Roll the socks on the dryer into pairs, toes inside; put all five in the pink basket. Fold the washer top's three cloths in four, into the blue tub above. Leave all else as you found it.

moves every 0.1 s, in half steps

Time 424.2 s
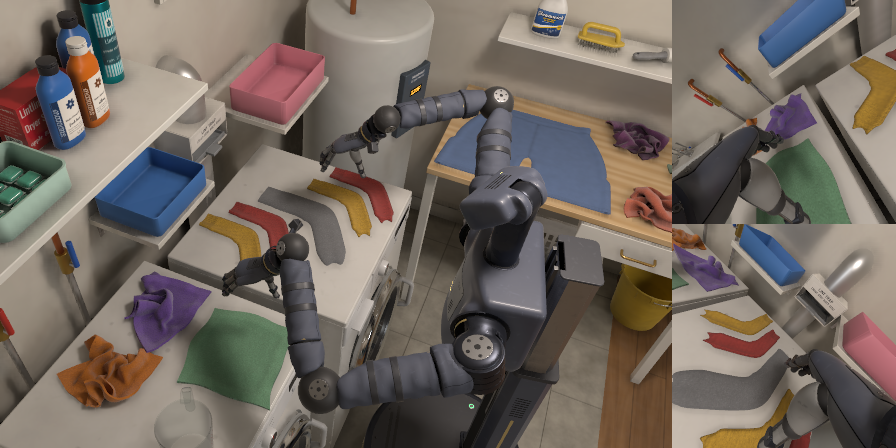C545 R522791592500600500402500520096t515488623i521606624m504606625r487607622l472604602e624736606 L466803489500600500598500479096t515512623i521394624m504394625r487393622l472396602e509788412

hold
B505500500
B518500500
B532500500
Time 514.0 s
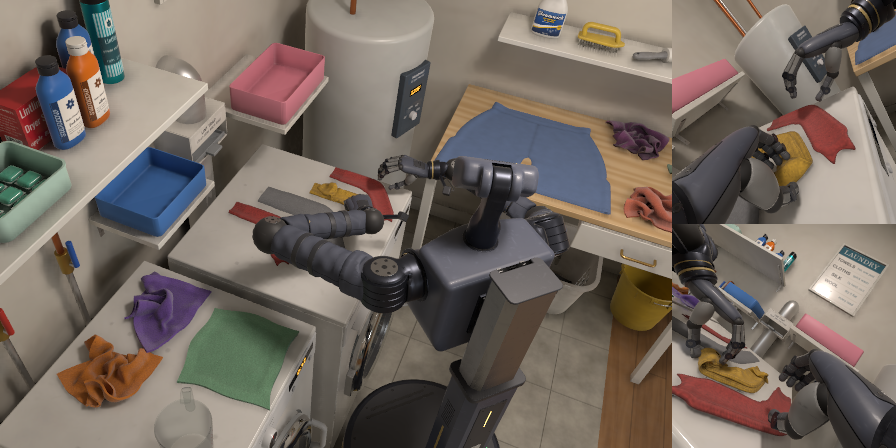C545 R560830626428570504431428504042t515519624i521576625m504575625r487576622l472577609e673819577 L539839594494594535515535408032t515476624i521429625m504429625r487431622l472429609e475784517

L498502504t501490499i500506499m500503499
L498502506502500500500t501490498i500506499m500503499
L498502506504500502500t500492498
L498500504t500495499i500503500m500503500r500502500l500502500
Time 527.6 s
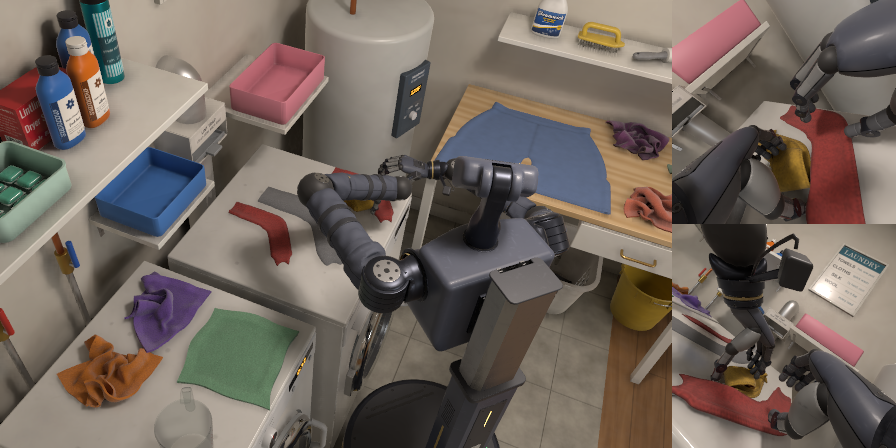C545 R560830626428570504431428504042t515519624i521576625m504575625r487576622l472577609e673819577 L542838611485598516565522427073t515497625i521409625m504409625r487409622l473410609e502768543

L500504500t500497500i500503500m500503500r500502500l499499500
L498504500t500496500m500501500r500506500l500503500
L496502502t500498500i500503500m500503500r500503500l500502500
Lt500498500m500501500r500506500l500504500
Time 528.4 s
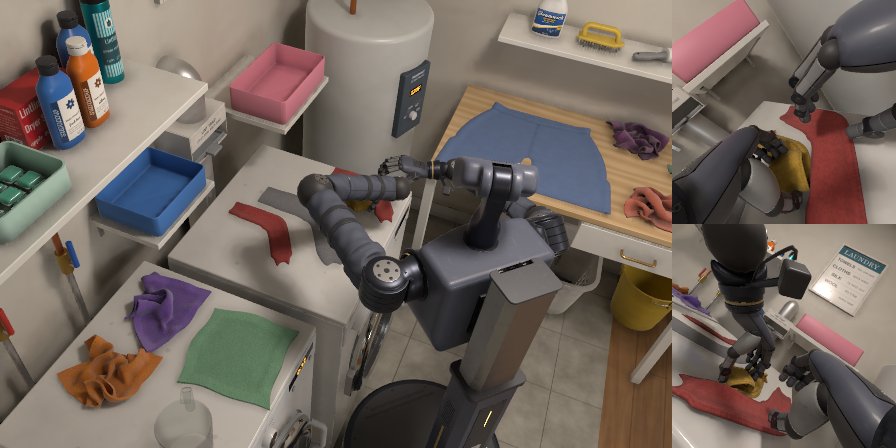C545 R560830626428570504431428504042t515519624i521576625m504575625r487576622l472577609e673819577 L541839612485597517565523427055t516486624i521417625m504415625r487417622l473416609e502768543

L496500504t500491499i500507500m500506500r500506500l500506500
L496498504t500491499i500507500m500506500r500506500l500506500
L496498504498500498500t500493499i500507499m500507499r500506500l500506500
L496496504496500494500t500494499i500506499m500506499r500506500l500505500
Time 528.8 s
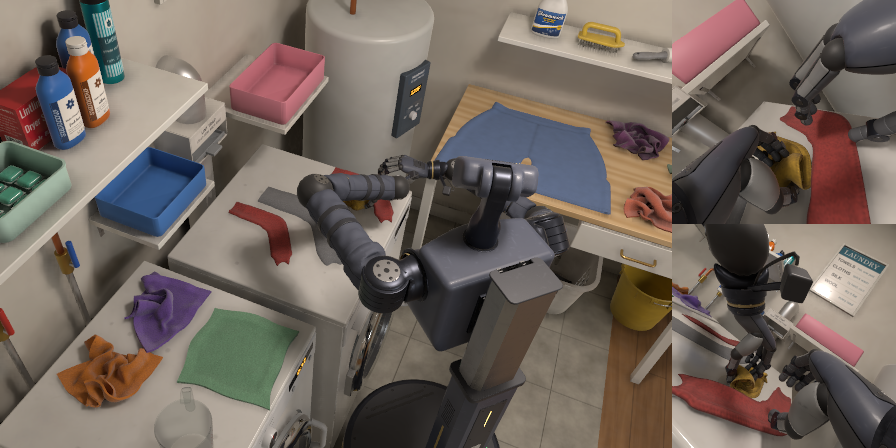C545 R560830626428570504431428504042t515519624i521576625m504575625r487576622l472577609e673819577 L540839613485598516565522427038t516477623i521425625m504422625r487424622l473423609e502768543

L494494504493500492500t500495500i500505500m500506500r500505500l500505500
L492494507487500491500t500497500r500504500l500504500
L494494506483500485500i500503500m500503500r500504500l500504500
L494494506479500482500m500503500r500505500l500504500e492494495
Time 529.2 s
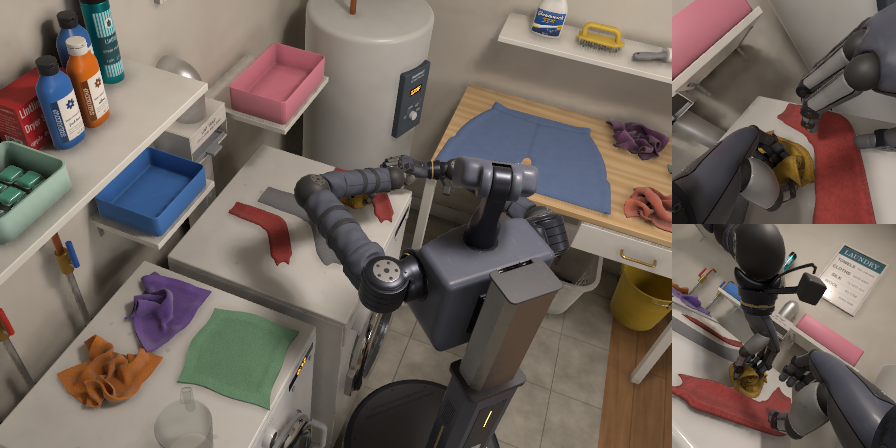C545 R560830626428570504431428504042t515519624i521576625m504575625r487576622l472577609e673819577 L539838614493600507566510426028t516472623i521430625m504427625r487430622l473428609e500768541

L492494507476500480500t500501500l500504500
L492492507478500480500t500502500i500500501r500501500l500501500
L496494504483500483500t499504501i500498501m500499501r500496500l500497500
Lt499505501i500497500r500494500l500494500
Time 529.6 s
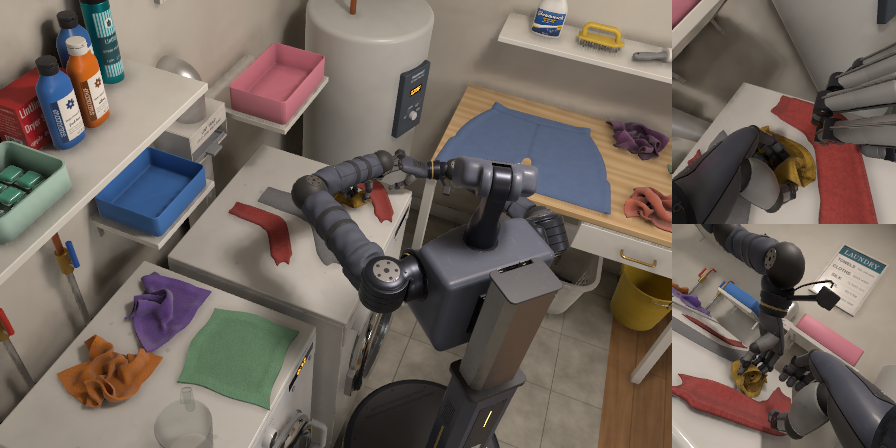C545 R560830626428570504431428504042t515519624i521576625m504575625r487576622l472577609e673820577 L538836615508599491566488426029t515474623i521431626m504429625r487433622l473431609e498768541

L500500502498500498500r500495500
Li500498500
hold
hold
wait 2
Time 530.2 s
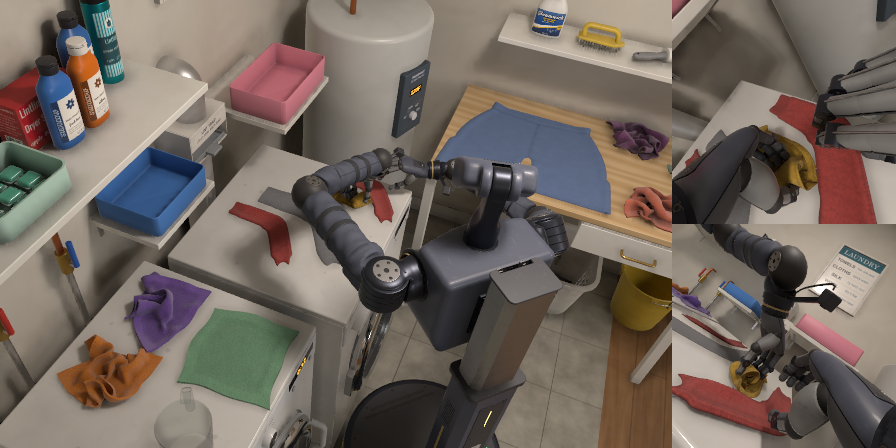C545 R560830626428570504431428504042t515519624i521576625m504575625r487576622l472577609e673819577 L538836615509599490566487426035t515478624i521428625m504428626r487428622l473426609e499768541

L500498500498500498500t500499500i500501500m500501500r500504500l500504500
L498498500t501495499i500503499m500502499r500506500l500506500
L496498502496498496500t501490498i500505499m500503499
L496498502494498494500t501489498i500506499m500503499
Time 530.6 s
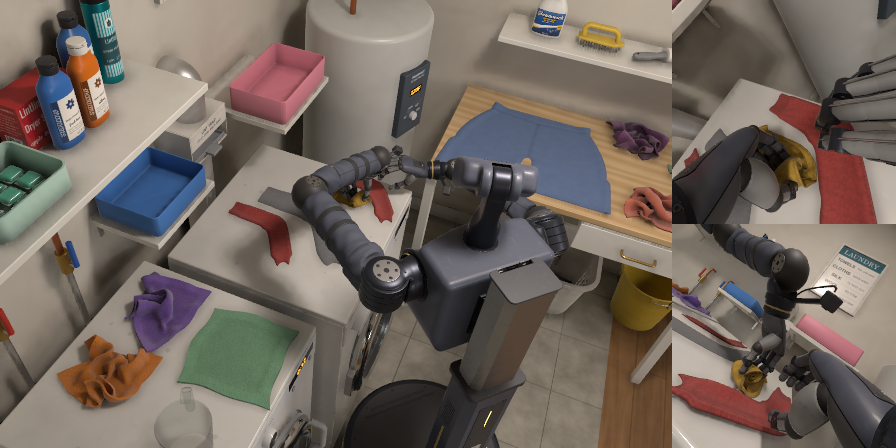C545 R560830626428570504431428504042t515519624i521576625m504575625r487576622l472577609e673820577 L538836615511599488566483427025t516472623i521431625m504431625r487433622l473431609e499768541

L496496502491498493500
L496496504491498493500t500495500i500503500m500503500r500502500l500502500
L494496504491496491500t500496500i500503500r500503500l500503500
L494494504489496489500m500503500r500503500l500503500
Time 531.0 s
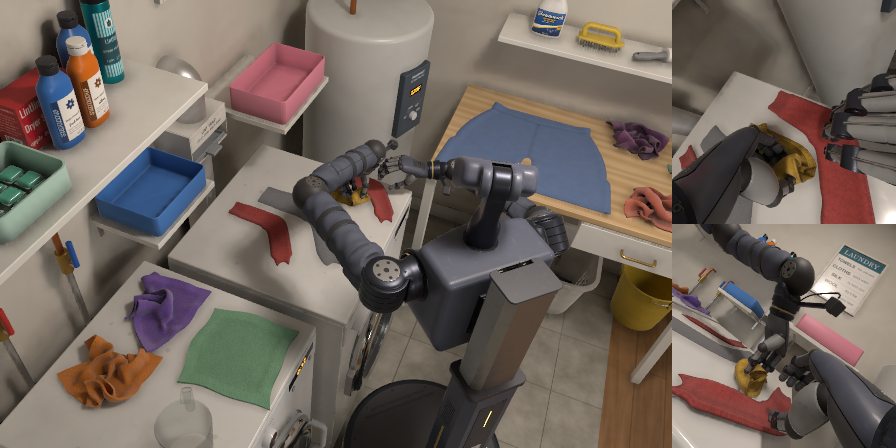C545 R560830626428570504431428504042t515519624i521576625m504575625r487576622l472577609e673820577 L537835616518596481566474430015t516465623i521436625m504434625r487436622l472434609e499769541

L492492507485494487500t500496499i500504500m500503500r500503500l500503500
L491492509483492483500t500496499i500504499m500504500r500503500l500503500
L488492507483490481500r500503500l500503500
L488490507483488481500m500503500r500503500l500503500
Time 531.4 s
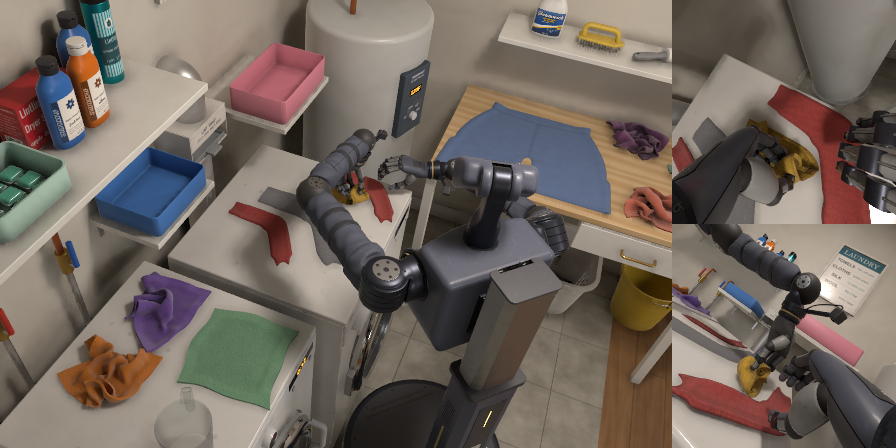C545 R560830626428570504431428504042t515519624i521576625m504575625r487576622l472577609e673820577 L536833617532590471566456439010t516463622i521439624m504437625r487439622l472437609e501771542

L490494507485490483500t500499500i500501500m500501500
L490498507487490485500t500501501
L488500507487490485500t500502501i500500501r500501500l500501500
L488502507487490485500t500502501r500501500l500501500
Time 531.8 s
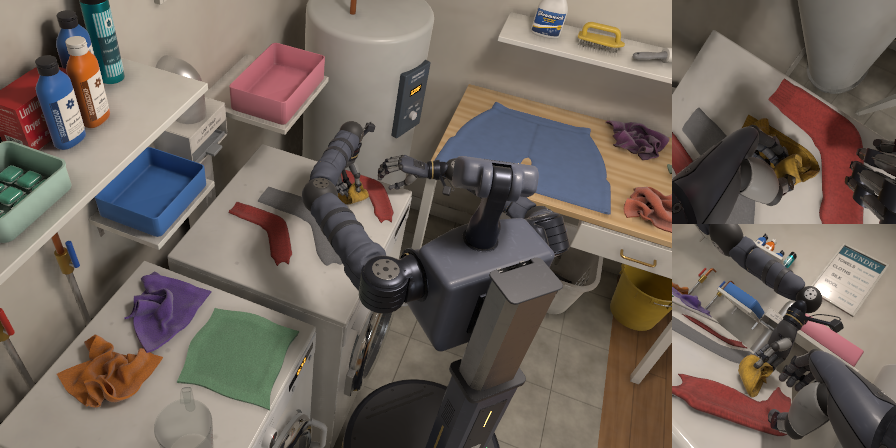C545 R560830626428570504431428504042t515519624i521576625m504575625r487576622l472577609e673819577 L534832618546581464564442450012t516465623i521438625m504438625r487441622l472439609e505773544

L488502507489488485500r500502500
L488504505491488487500t499501500l500501500
L488504505491490489500l500501500
L490504505491492489500t500501500
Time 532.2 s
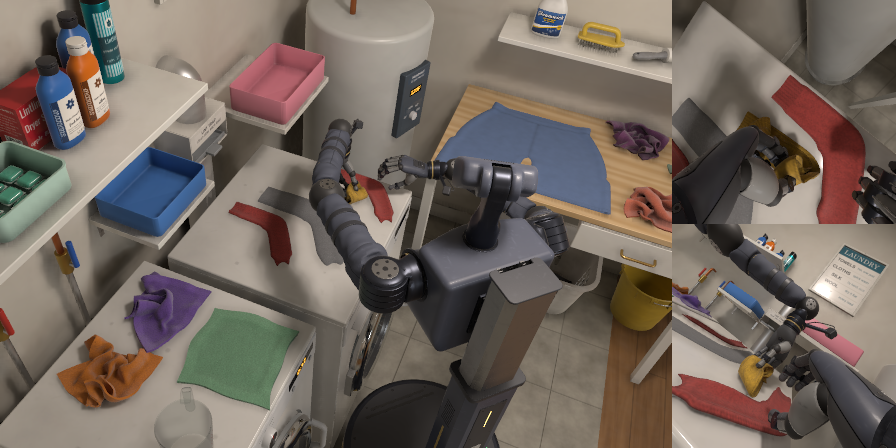C545 R560830626428570504430428504042t515519624i521576625m504575625r487576622l472577609e673819577 L532833620557573462561432460013t515467624i521438625m504438625r487443622l472440609e510776547

L492504505493492490500
L494504502495494492500
hold
Lt500501500
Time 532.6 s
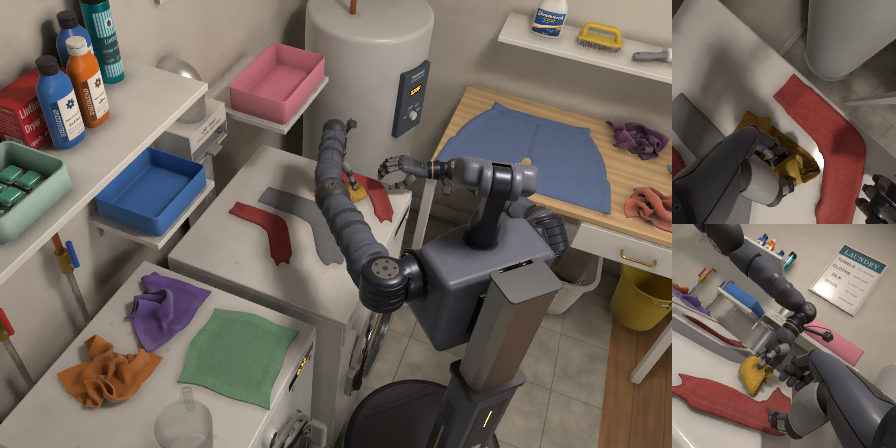C545 R560830626428570504431428504042t515519624i521576625m504575625r487576622l472577609e673819577 L531833620561569462559428464014t515467624i521438625m504438625r487443622l472441609e513777548

hold
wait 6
L498502500500498500500
L498504500500494500500
L498506500500492500500
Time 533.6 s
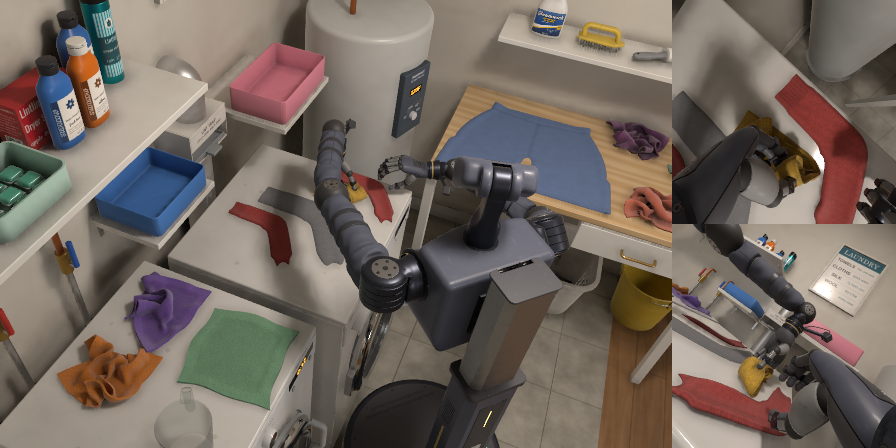C545 R560830626428570504431428504042t515519624i521576625m504575625r487576622l472577609e673820577 L531834620562570464560428466015t515468624i521438625m504438625r487443622l472441609e513777548

L498508500500492500500
L498508498500492500500
L498506500500492500500
L496504500502492504500t500501500i500499500r500498500l500498500
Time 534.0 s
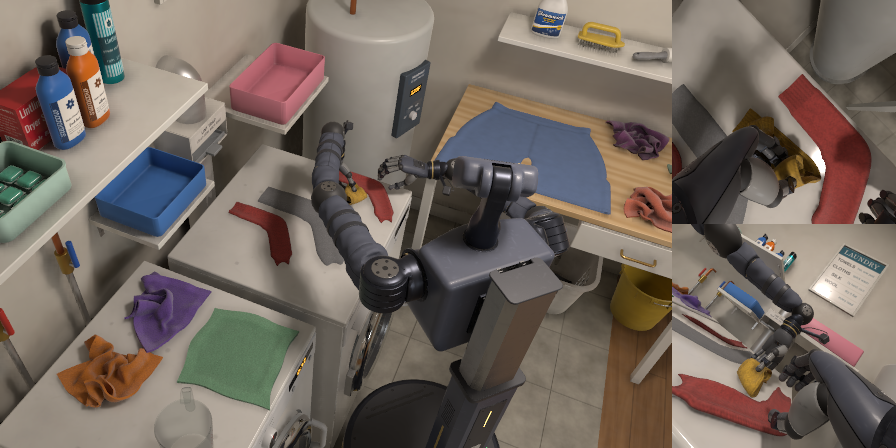C545 R560830626428570504431428504042t515519624i521576625m504575625r487576622l472577609e673820577 L530835621564570468563429469015t515468624i521438625m504438625r487443622l472441609e511778547

L496504500505494510500t500502500i500498500m500498500r500494500l500494500
L494502500509494517500t500503501i500497501m500497501r500492500l500492500e471484488
L494500500512496523500t500503501i500497501m500496501r500493500l500493500
L494498500512496525500i500498500
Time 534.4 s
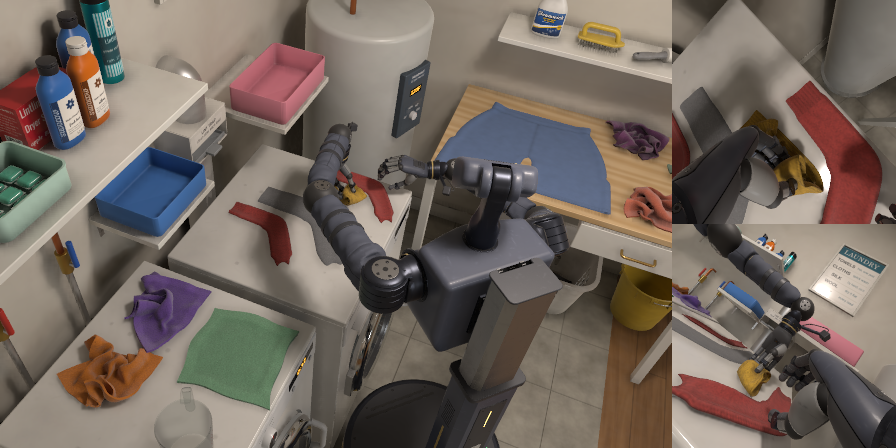C545 R560830626428570504431428504042t515519624i521576625m504575625r487576622l472577609e673820577 L529836621554581476574441467022t515472625i521435626m504435625r487434622l472432609e506776545

L494498502512496527500t500502500i500498499m500496500r500498500l500498500
L494498502512498531500m500498500
L494498502512500533500t500502500i500498500m500498500r500498500l500498500
L494496502512500529500
